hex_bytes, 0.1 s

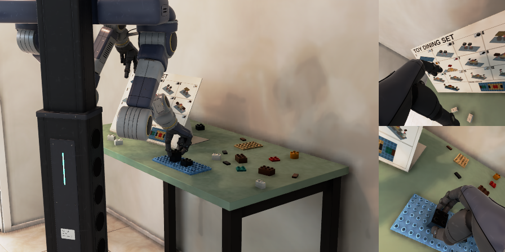R -55 609 2043, -13 98 17, 78 -1 63, 34, tips 15 22 124, 24 71 125, 6 71 125, -10 42 56, -22 41 51. L -230 362 2307, 0 100 0, -28 0 -96, 96, tips 15 12 123, 24 -105 124, 6 -106 125, -10 -41 66, -21 -39 60. Base. Camera 1413, 0 24 97, 100 1 0

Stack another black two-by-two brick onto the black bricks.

8008008008008008009008008008008008008008008008008007F881C8067F881B800800800800800800000800800800800800800800800800800800800800800800800800800
